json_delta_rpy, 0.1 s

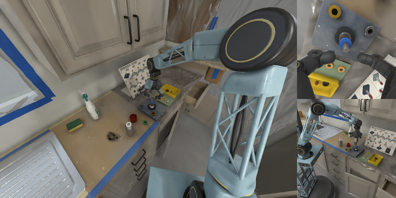R 630 290 1065, 1 5 -100, 11 99 5, 42, tips 0 -34 158, 30 123 159, 0 32 160, -30 125 157. Base. Head 10 44. Camera 20 218 1640, 71 12 -70, 17 -99 0

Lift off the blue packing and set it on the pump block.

{"arm": {"position": {"x": -1.1, "y": 0.1, "z": 0.3}, "grip": 0.27}}
